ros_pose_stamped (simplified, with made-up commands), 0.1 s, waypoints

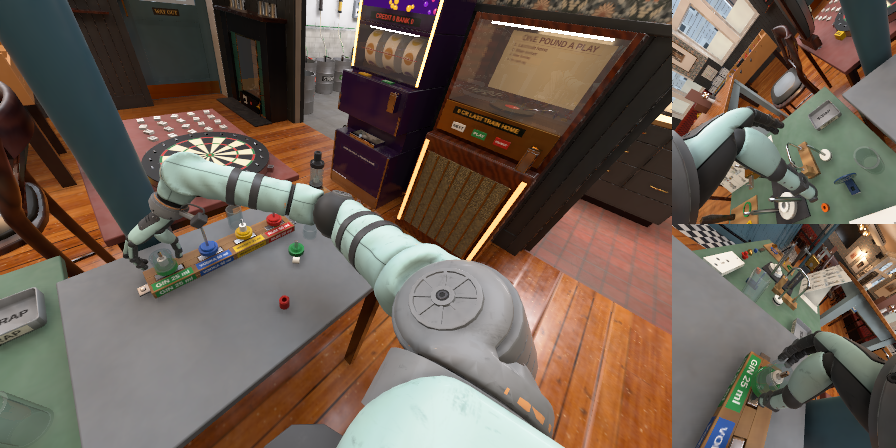R 583 -137 70, -2 0 -100, 38 92 0, 49, tips 13 6 105, 18 68 106, 4 68 106. L 516 205 284, 0 0 -100, -100 0 0, 81, tips 13 10 103, 18 -89 104, 3 -90 105. Base. Head -52 37. Camera 120 -69 514, 40 -63 -67, -78 -61 11
right_pose: {position: {x: 0.5833, y: -0.1372, z: 0.0702}, orientation: {x: -0.194, y: -0.981, z: -0.001, w: 0.009}}
right_gripper: {position: 0.0495}
right_thumb: {thumb_x: 0.0132, thumb_y: 0.0060, thumb_z: 0.1047}
right_index: {index_x: 0.0184, index_y: 0.0682, index_z: 0.1061}
right_middle: {middle_x: 0.0038, middle_y: 0.0679, middle_z: 0.1055}
left_pose: {position: {x: 0.5159, y: 0.2055, z: 0.2836}, orientation: {x: 0.708, y: -0.707, z: -0.001, w: 0.000}}
left_gripper: {position: 0.0806}
left_thumb: {thumb_x: 0.0127, thumb_y: 0.0103, thumb_z: 0.1033}
left_index: {index_x: 0.0178, index_y: -0.0890, index_z: 0.1043}
left_middle: {middle_x: 0.0034, middle_y: -0.0895, middle_z: 0.1052}
base: {forward: 0.0000, left: 0.0000, turn_left: 0.000}
head: {pan: -0.914, tilt: 0.648}

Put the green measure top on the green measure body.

right_pose: {position: {x: 0.5828, y: -0.1367, z: 0.0705}, orientation: {x: -0.194, y: -0.981, z: 0.001, w: 0.006}}
right_gripper: {position: 0.0520}
right_thumb: {thumb_x: 0.0133, thumb_y: 0.0069, thumb_z: 0.1047}
right_index: {index_x: 0.0184, index_y: 0.0714, index_z: 0.1060}
right_middle: {middle_x: 0.0037, middle_y: 0.0702, middle_z: 0.1055}
left_pose: {position: {x: 0.5159, y: 0.2058, z: 0.2835}, orientation: {x: 0.707, y: -0.707, z: 0.000, w: 0.001}}
base: {forward: 0.0003, left: 0.0000, turn_left: 0.000}
